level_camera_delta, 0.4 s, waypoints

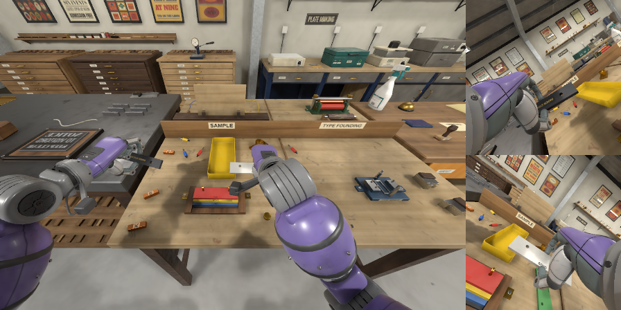R 69 348 323, -1 93 36, 1 -36 93, 18, tips 17 24 107, 17 68 108, 6 45 63, -10 44 56. L -273 312 332, 16 79 59, -22 61 -76, 12, tips 17 -28 107, 19 -64 108, 7 -45 63, -10 -43 56. Base. Head 0 42. Camera 1364, 0 67 74, 100 0 0

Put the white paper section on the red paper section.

R411536493467500501485t500514495i502486494m500500500r500500500 L448500499500515499488t501487494i502515493m500500500r500500500 B500500500
